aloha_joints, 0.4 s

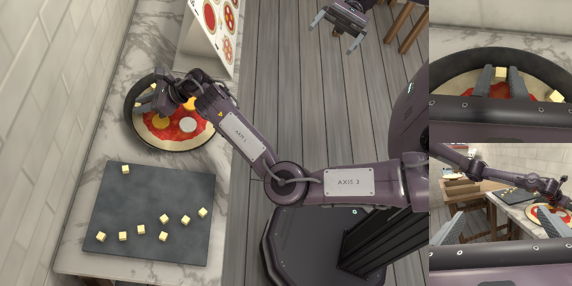R joints -51 55 47 132 -45 51 -138, 340 -196 213, 24 97 -7, 97 -23 10, 110. L joints 56 12 -62 56 -7 -58 -104, 776 109 26, 77 22 -61, 27 -96 0, 25. Torso joints 734. Base. Camera 410 675 905, 12 -52 -85, -93 -37 9
[0.977, 0.215, -1.080, 0.984, -0.117, -1.017, -1.813, 0.23, -0.887, 0.958, 0.816, 2.303, -0.789, 0.882, -2.410, 1.00, 0.734, 0.000, 0.000, 0.000]

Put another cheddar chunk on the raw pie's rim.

[0.974, 0.247, -1.028, 1.067, -0.152, -1.076, -1.828, 0.23, -0.886, 0.956, 0.820, 2.306, -0.790, 0.882, -2.407, 1.00, 0.734, 0.000, 0.000, 0.000]
